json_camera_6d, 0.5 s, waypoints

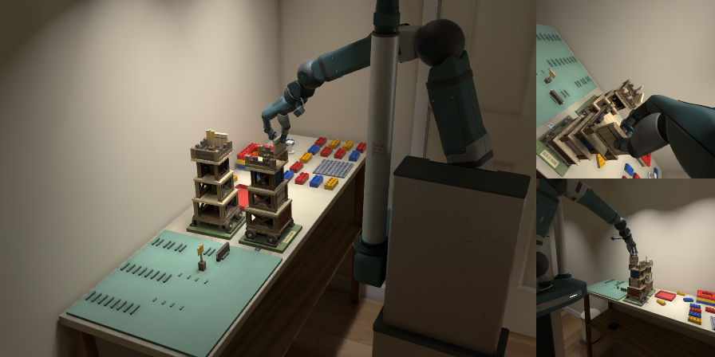R 30 -114 1576, 13 78 61, -90 -16 40, 5, tips 15 37 125, 21 56 125, 4 56 126. Base. Camera 931, -3 -90 -44
{"arm": {"position": [0.030, -0.114, 1.576], "rotation": [-0.410, 0.604, -0.684, -0.903, -0.160, 0.399], "gripper": 0.005, "thumb": [0.015, 0.037, 0.125], "index": [0.021, 0.056, 0.125], "middle": [0.004, 0.056, 0.126]}, "base": [0.000, 0.000, 0.000]}

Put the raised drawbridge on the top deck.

{"arm": {"position": [0.031, -0.109, 1.578], "rotation": [-0.417, 0.603, -0.680, -0.902, -0.181, 0.392], "gripper": 0.000, "thumb": [0.015, 0.046, 0.122], "index": [0.021, 0.050, 0.123], "middle": [0.004, 0.053, 0.124]}, "base": [0.000, 0.000, 0.000]}
